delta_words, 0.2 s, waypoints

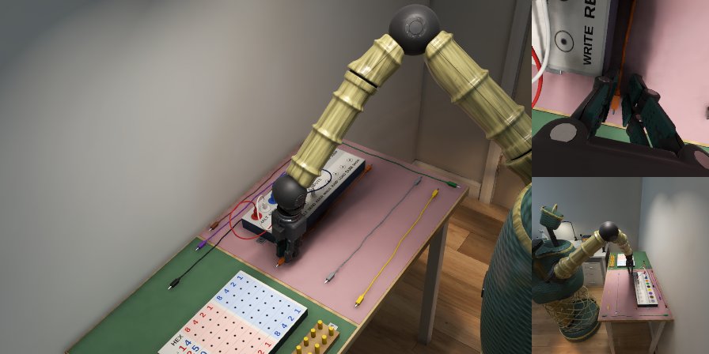R -47 1242 1140, -8 99 6, 71 10 -70, 17. Base. Camera 1270, -6 65 76, 100 9 0

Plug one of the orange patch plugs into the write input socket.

R down 10 tipaway 0 B500500500
